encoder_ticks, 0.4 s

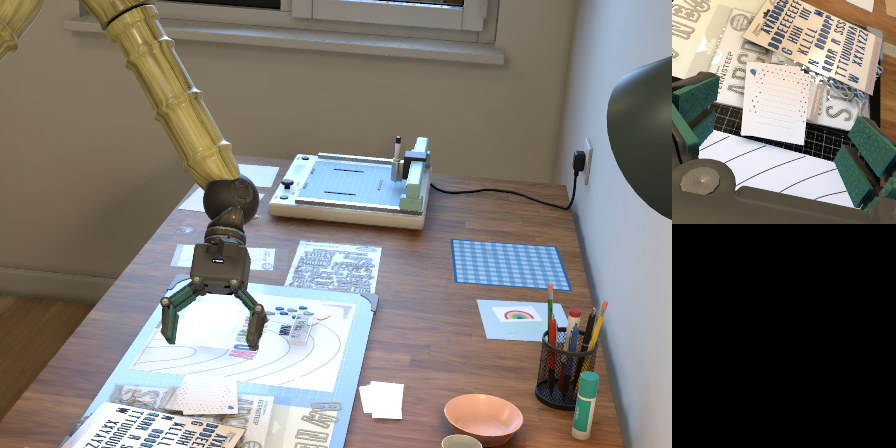R joints 136 -14 -34 123 -15 -41 -57, 475 -525 823, -47 -52 -71, -73 69 -2, 112. Torso joints 455. Camera -225 -1687 1544, 58 73 -36, 79 -60 5
3596,1891,1657,3443,1879,1585,1401,112,455

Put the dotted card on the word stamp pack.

3588,1891,1661,3444,1866,1593,1391,112,455
